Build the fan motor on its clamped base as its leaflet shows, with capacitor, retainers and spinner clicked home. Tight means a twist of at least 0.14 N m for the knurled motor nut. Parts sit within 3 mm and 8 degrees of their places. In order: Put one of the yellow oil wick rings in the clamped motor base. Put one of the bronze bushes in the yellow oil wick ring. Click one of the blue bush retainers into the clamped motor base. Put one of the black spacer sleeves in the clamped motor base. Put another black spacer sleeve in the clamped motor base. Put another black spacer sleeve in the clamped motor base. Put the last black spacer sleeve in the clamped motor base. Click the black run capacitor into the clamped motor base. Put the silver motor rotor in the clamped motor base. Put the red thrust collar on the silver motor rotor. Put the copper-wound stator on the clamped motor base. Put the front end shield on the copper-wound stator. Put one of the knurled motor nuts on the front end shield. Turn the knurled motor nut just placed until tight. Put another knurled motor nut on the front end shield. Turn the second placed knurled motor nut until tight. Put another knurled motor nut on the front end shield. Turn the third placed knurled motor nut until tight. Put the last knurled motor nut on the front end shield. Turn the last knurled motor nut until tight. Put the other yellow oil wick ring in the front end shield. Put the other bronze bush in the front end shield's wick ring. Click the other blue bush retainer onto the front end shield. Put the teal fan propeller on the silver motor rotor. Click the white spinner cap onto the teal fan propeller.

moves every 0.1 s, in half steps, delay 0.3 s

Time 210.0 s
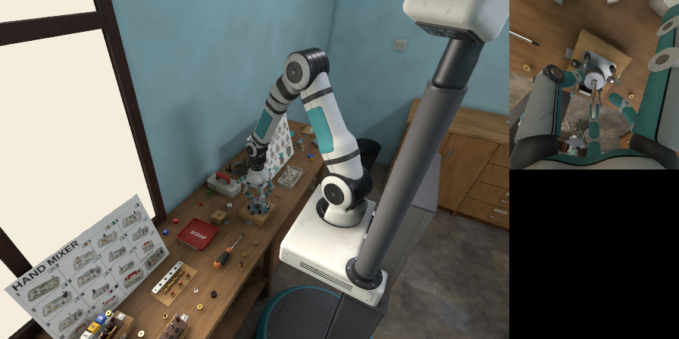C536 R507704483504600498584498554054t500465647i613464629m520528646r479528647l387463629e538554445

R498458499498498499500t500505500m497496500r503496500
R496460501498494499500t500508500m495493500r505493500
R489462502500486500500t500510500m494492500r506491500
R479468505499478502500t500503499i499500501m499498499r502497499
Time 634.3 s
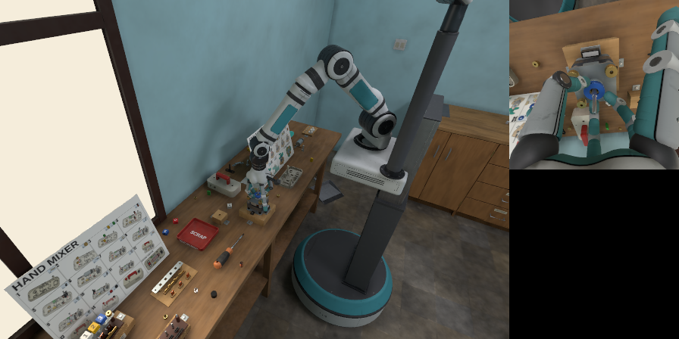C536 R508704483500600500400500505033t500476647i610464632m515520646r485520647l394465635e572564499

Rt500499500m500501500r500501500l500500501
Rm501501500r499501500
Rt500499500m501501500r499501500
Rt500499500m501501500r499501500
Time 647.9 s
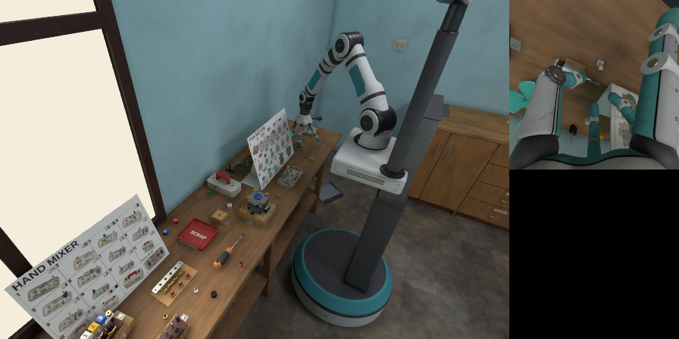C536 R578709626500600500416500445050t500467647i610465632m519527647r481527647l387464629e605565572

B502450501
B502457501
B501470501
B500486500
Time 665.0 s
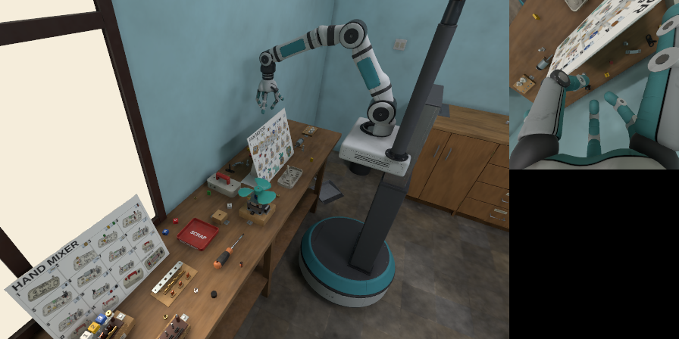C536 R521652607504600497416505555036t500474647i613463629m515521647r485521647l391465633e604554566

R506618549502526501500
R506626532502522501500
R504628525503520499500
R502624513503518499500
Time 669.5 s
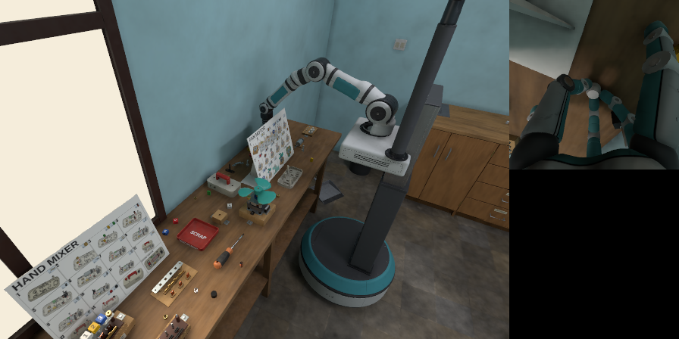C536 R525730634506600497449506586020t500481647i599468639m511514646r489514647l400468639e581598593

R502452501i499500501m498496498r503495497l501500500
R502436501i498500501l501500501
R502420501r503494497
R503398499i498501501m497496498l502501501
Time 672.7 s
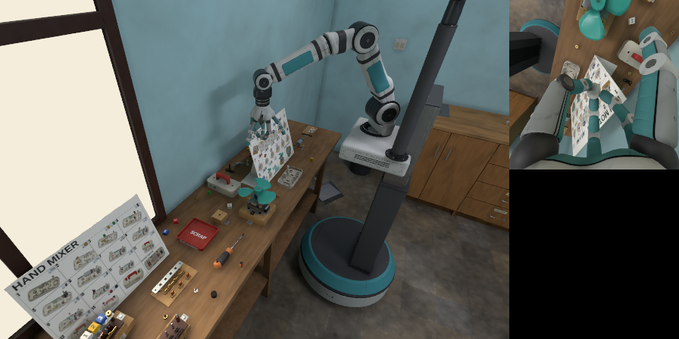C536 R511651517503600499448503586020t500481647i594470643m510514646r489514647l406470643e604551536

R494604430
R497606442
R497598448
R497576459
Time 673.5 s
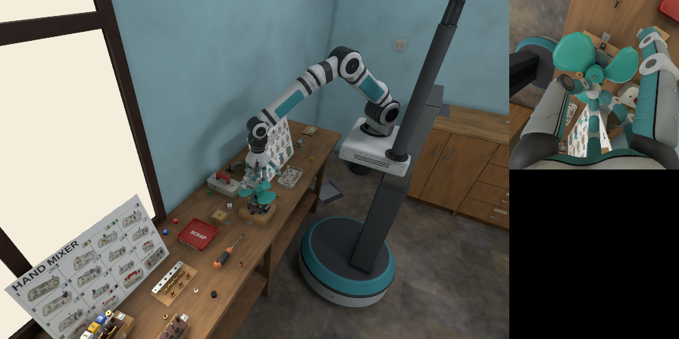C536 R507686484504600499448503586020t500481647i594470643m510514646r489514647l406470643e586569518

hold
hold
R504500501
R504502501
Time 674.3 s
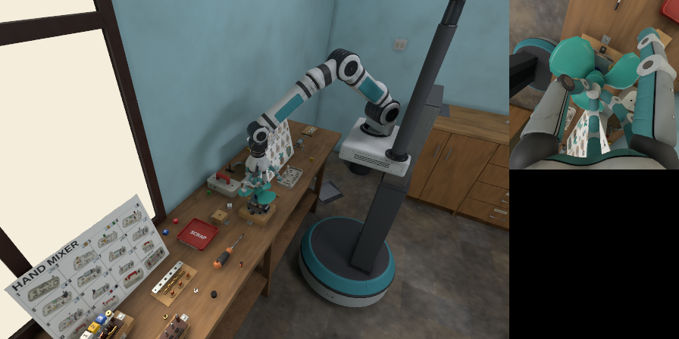C536 R507689483503600498448503586020t500482647i594470643m511514647r489514647l406470643e585571517

R504506501
R504504501
hold
R502500501
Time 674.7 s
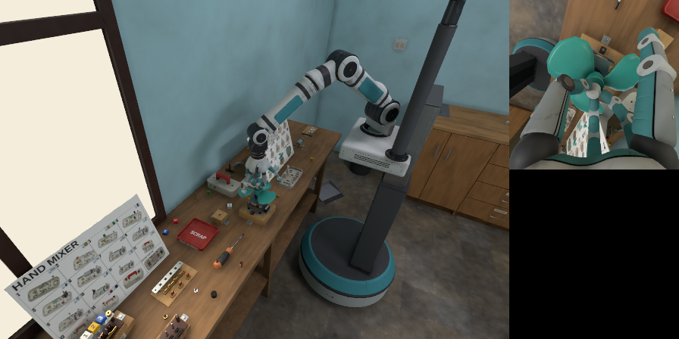C536 R507691483503600498448503586020t500482647i594470643m511514647r489514647l406470643e584571517

hold
hold
R504500501t500509495i501499499m496494496r503492496l499500499
R504504501t500517491i503499498m492488492r508486492l498499499
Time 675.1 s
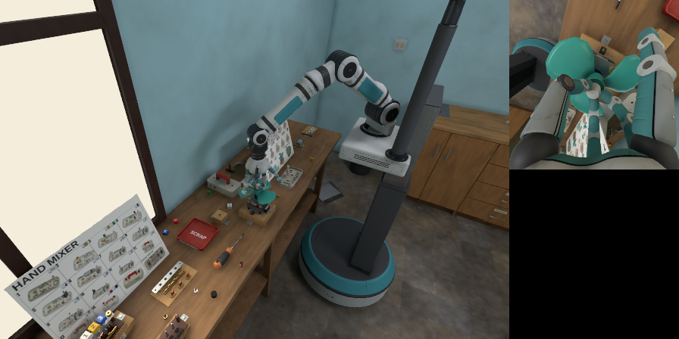C536 R507692483503600498448503586020t500482647i594470643m511514647r489514647l406470643e584572517

R504506501t500525484i501500499m488482486r513480486l499499499
R502506501t500526483i498501501m487481486r514479485l502500501
R502508501i496501502l504501502
R504512501i496501502l504502502
Ri497501502l504501502
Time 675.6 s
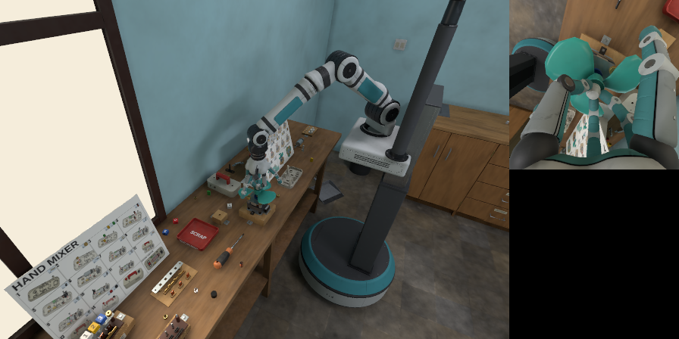C536 R507692483503600498448503586018t500483646i595469642m510513646r489514647l405469642e584572516

hold
R504504501
R504498501
R504492501
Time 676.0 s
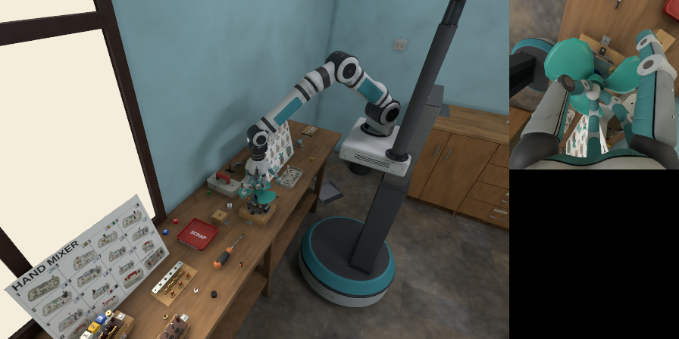C536 R507693483503600498448503586017t500483646i591471645m509513646r489514647l410470644e584573516

R504488501
hold
hold
R504494501
R502498501t499519488m490486490r511484489
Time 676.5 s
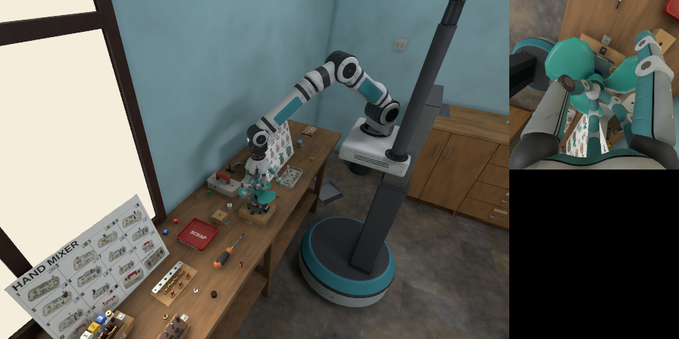C536 R507692483503600498448503586018t500483646i590471645m510513646r489514647l411471645e584572516

R502498501t500507497m497495497r504494497
Rt500499500m501500500r500501500
hold
Rt500500499m500500499r499500499
Rt500500499m500501499r499500499
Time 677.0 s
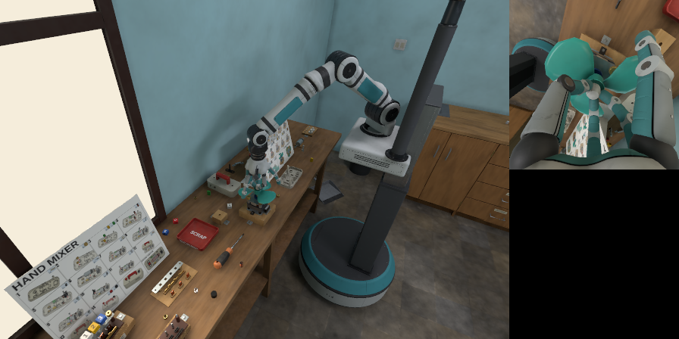C536 R507692483503600498448503586018t500483646i590471645m510513647r489514647l411471645e584572516

Rt500498499m501502499r498502499
Rt500493500i507498496m505507500r496506500l492498496
Rt500493500i513496492l485495491
Rt500496501i516495489m503505501r498504500l484495490
R504496501i515495489l486496490
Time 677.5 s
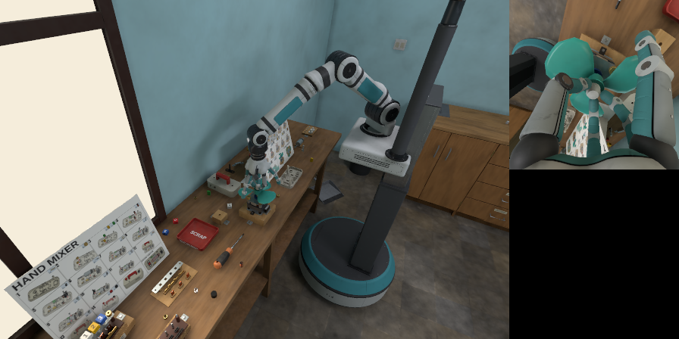C536 R507692483503600498448503586024t500479646i590471645m511515646r487516647l410470645e584572516

R504482501t500497500i510496492m502504500r498503500l490497492
R502464501t500493500i506498495m504506500r496506500
R503446499t500490500i503499497m506508500r494508500l496499497
R507432498t500489500m507509500r493509500
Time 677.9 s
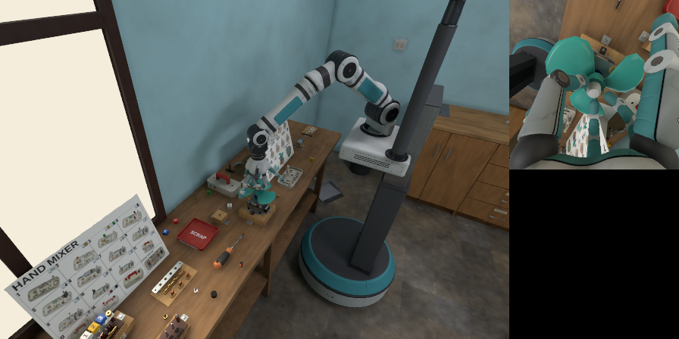C536 R507692483503600498448503586036t500474647i608465633m515521647r485521647l393465634e584572516

R517422493t500489500m507509500r493510500
R531416485t500489500m507510500r493510500
R549424475t500492500
R562436468m503505500
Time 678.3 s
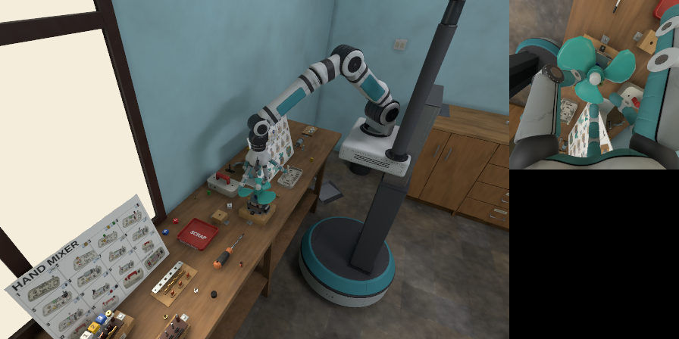C536 R508679482503600498448503586059t500462647i612464630m522530647r478530647l387464629e588567518

R557452471
R544466477m501501500
R524482487
R507492498500500500500
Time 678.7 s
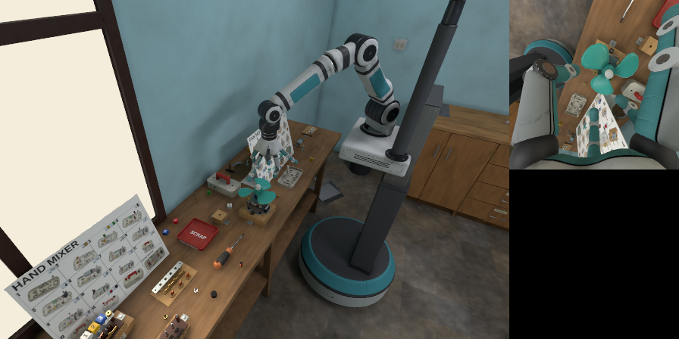C536 R519664476502600498448503586078t500453647i612463629m527538647r472538647l387464629e599558519

R501498503
hold
hold
hold
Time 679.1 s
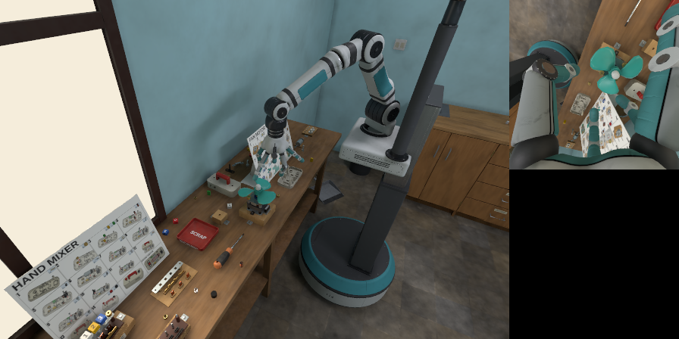C536 R523660474502600498448503586079t500452647i612463629m528539647r472538647l387464629e603555519

hold
hold
hold
hold
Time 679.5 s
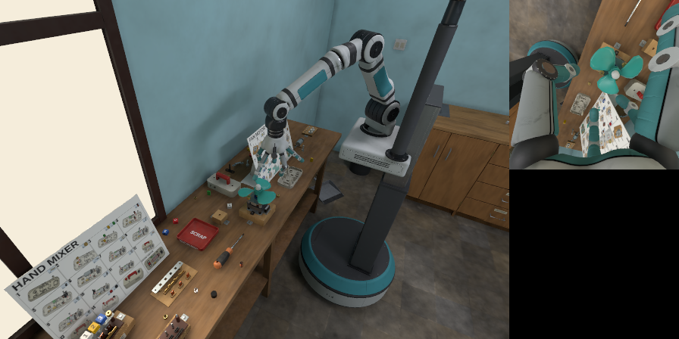C536 R523660474503600498448503586079t500452647i612463629m528539647r472538647l387464629e603555519

hold
hold
hold
hold
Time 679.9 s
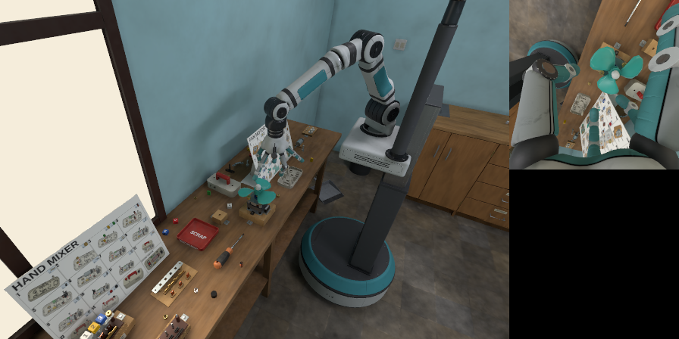C536 R523660474503600498448503586079t500452647i612463629m528539647r472538647l387464629e603555519

done
